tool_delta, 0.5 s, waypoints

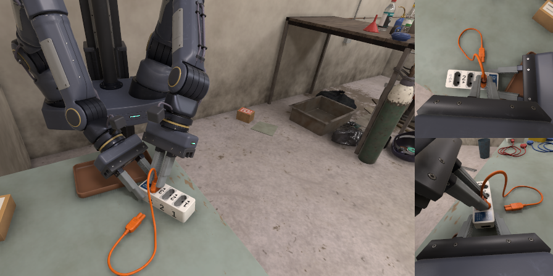R -107 423 423, 69 60 -42, -52 0 -85, 44. L -84 387 412, -26 86 -43, -85 0 52, 13. Camera 1246, 4 55 84, 100 -7 0

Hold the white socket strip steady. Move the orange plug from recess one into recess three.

R500500500500499499520 L499500501500499500523
